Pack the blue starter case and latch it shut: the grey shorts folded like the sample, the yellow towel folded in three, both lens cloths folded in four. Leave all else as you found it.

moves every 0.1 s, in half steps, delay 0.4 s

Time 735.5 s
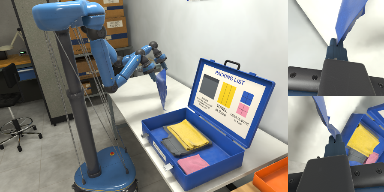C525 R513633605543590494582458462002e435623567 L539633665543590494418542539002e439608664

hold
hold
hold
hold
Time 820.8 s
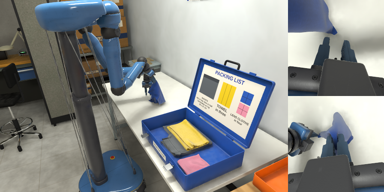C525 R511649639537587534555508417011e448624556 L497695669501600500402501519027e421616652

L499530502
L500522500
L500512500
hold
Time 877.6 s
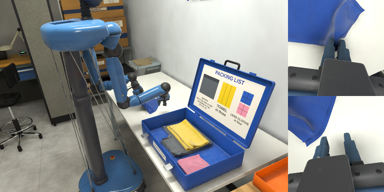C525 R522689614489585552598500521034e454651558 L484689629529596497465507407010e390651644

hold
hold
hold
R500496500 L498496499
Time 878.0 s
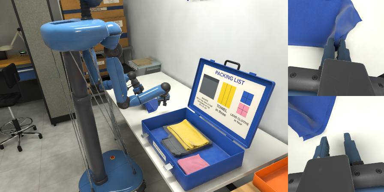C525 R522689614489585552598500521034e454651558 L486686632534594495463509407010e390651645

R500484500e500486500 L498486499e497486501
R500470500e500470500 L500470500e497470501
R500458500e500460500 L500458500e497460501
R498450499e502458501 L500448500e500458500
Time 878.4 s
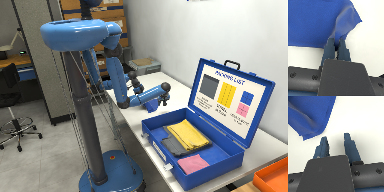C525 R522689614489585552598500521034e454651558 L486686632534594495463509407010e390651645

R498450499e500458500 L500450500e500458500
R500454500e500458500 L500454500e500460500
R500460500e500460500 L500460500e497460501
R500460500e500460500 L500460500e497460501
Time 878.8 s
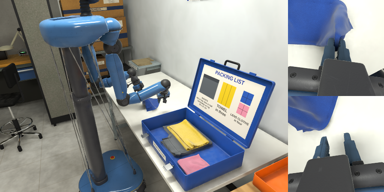C525 R522680614489585552598500522034e454643558 L486677632534594495463509407010e390643645

R500462500e500460500 L500462500e497460501
R500460500e500460500 L500460500e497460501
R500460500e500460500 L500460500e497460501
R499468502e498460499 L500468500e494460501
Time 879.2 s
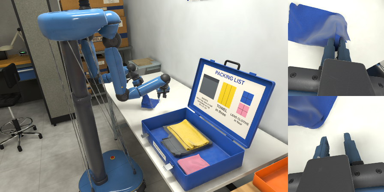C525 R522671614489585552598500521034e454636558 L486669632534594495463509407010e390636645

R499484502e498472499 L500484500e494472501
R498496499
L500498500498500499500
L500498500
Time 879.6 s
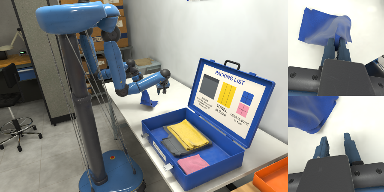C525 R522662614489585552598500521034e454625558 L486659632534594495463509407010e390625645

hold
hold
hold
hold
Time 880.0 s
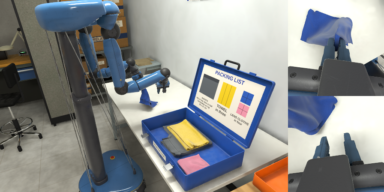C525 R522662614489585552598500521034e454623558 L486659632534594495463508407010e389624645

hold
hold
hold
L501498503 B499500499
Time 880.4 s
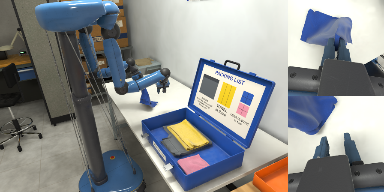C525 R522662614489585552598500521034e454623558 L486659632534594495463508407010e389624645

L503498507 B497500498
L504498508500498500500 B496500497
L505500511 B494500495
L507500514502498501500 B493500494
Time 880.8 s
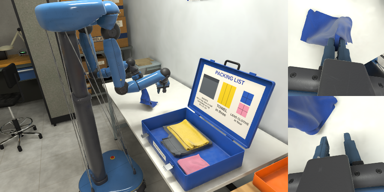C525 R522662614489585552598500521034e454623558 L486659632534594495463508407010e389624645

L509498518500496500500 B491500493
L510498521500496500500 B490500492
L511500524500496500500 B489500491
L512498526501496498500 B488500490
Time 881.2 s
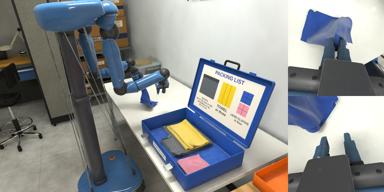C525 R521662611489585552598500520034e452623557 L486659632534594495463508407010e389624644

L515498528501496498500 B487499489
L515500528500494500500 B486499489
L516500528500494500500 B486500488
L516498533500496500500 B485500487
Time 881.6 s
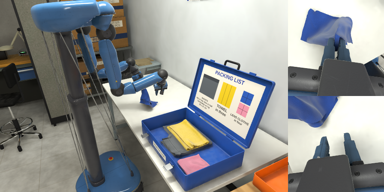C525 R517662605491585552598500517034e446623552 L486659633534594495463508407010e389623641

L517498535500496500500 B484500487
L517500535500494500500 B483500487
L517498535502494501500 B484500487
L518498535503494499500 B484500487
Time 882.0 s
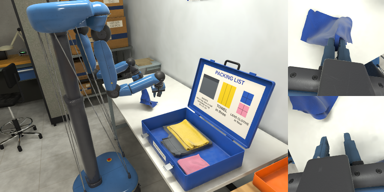C525 R512662596493585553599500514034e440623546 L486659632534594495463508407010e389623638

L518500534501494498500 B484500487
L518500534500494500500 B484500487
L517498533500494500500 B485500487
L515498532500496500500 B485500487
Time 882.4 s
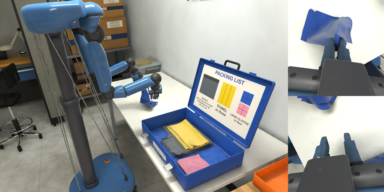C525 R506661588495585553600500510034e432623541 L486659633534594495464509407010e389623635

L517500530500496500500 B485500488
L516500527500494500500 B486500489
L513498526 B488500490
L511500525500496500500 B489500491
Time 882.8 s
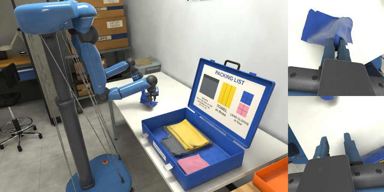C525 R501662581497585553600500506034e426623537 L486659632534594495464509407010e388622633

L512500523 B490500492
L511500520500498500500 B491500493
L510500517500496500500 B492500494
L508500512 B494500495
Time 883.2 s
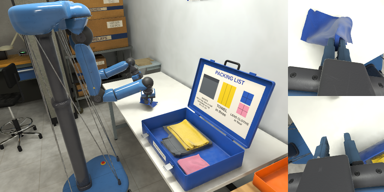C525 R496661573499585553600500502034e418623532 L486659632534594495464508407010e388622631

L505498509 B496500496
L504498506 B497500497
L502500505
hold
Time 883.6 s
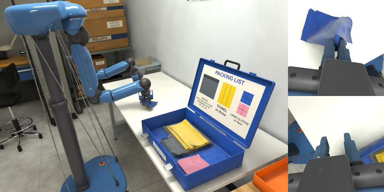C525 R493662570500585553600500501034e415623530 L486659632534594495464508407010e388621630

hold
hold
hold
hold
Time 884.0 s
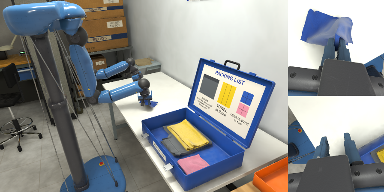C525 R492662569500585553600500500034e413623529 L486659632534594495463508407010e388621630

hold
hold
R497500501 L500500500502502501500
R495500502502502501503 L502498501503506503500
R492502503503506499500 L502498501506514507500
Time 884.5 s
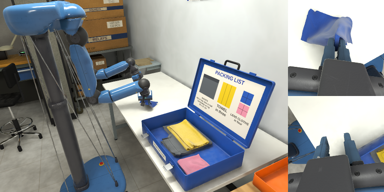C525 R492662569500585553600500500034e413623529 L486659632534594495463508407010e388621630

R490504504503508497500 L502498501510520508500
R487504506505508498500 L500498500511524511500
R486504507507508499500 L501496503513526512500
R486506509507510499500 L501498503513528512500
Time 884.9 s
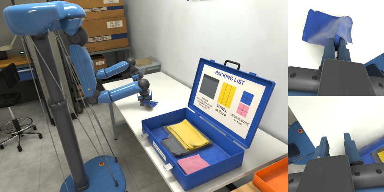C525 R491662569501584554600500499034e412623529 L486659633532595495460509409010e389621630

R485506511505510498500 L502498501513528512500
R484506513505508498500 L501500503514528512500
R486506514505510498500 L501498503514528512500
R487506512507510499503 L499498502514528512500
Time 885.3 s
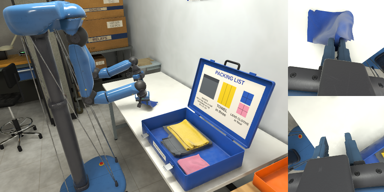C525 R488663570505582557600499492037e407624528 L487658633524597499442513419010e394619630

R486506514507508499500 L501496503513528512500
R487506516505510498500 L501498503513528512500
R489506517505510498500 L499498502514528512500
R489506517505510498500 L499498502514528512500
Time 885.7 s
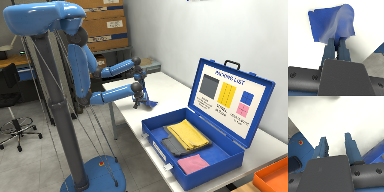C525 R485664574512579560599498484037e399623527 L487658634514599506423514438010e401617629

R490506520507510499500 L499498502513528512500
R492506520507508499500 L499498504515528510497
R492506520505508498500 L500500504517526507500
R492508520504510500500 L501500503518526503500
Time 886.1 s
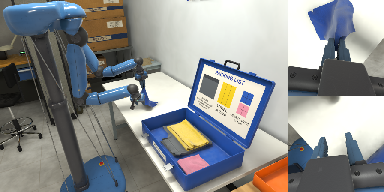C525 R482666577516577562597497477040e395623526 L487658634507599513412512455010e404615628

R494508521505508498500 L501498503522526500497
R493506523505508498500 L500498504522526500500
R490506524507510499500 L500498504522526500500
R490508526507508499500 L501496503520526497500
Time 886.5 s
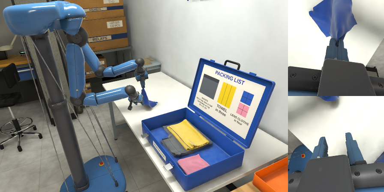C525 R480667581522574564596497471040e391622524 L487658635504597523404510476004e406614626

R491508527505508498500 L501498503520526497500
R491508527505508498500 L500500504522526500505
R491508529505508498500 L501498503522526500500
R493508529505508498500 L501498503522526498500
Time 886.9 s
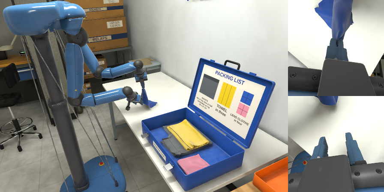C525 R479669587527571566593498464040e388621522 L487657636511592537401512498002e403616624

R492508531504508500500 L501498503522526498500
R492508531504510500500 L500498500520526497500
R491508533507510499500 L500498500520526497500
R491508533507508499500 L499500502522526500500
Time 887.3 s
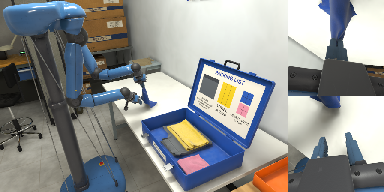C525 R477671594533567566590498457040e387621518 L488657636521584550403511522002e397618622

R493508534505508498500 L500500500522526500500
R496508533505508498500 L500500500518524499500
R495506528504506500500 L500498500516520498500
R496504520503504499500 L498500499512514498500
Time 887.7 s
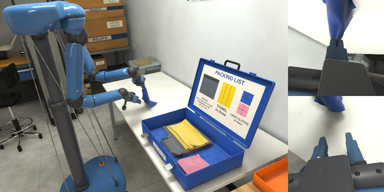C525 R475673600537565567588499452040e389621516 L488657637531576557409507540002e393619622

R497502512 L500500500506508500500
L500500500504504501500
hold
R500500500
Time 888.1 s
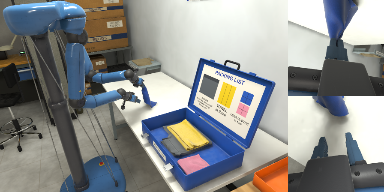C525 R474675607542562567585500447040e393621514 L488657636542567561417501556002e386621622

hold
hold
hold
R500498500500502500500 L500494500498498499500
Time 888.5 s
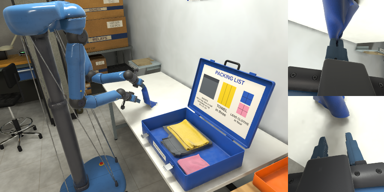C525 R474675608542562567585500447040e393621514 L488657636543567561418499558002e386621622

L504490501
R499494497503504499500 L508484501497494497500
R499492497503506497500 L511478500493490495500
R501490498504506495500 L511472500493488495500
R501488498504506495500 L513470501493486495500
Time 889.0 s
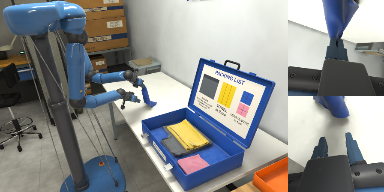C525 R474675608543562566584500446040e393621514 L488656637542567561418500557002e386621622

R499488497504508495500 L514470501491486494500
R501490498504508495500 L514470501491486494500
R501490498504508495500 L513470501492486493500
R501488498504508495500 L515472500492486493500
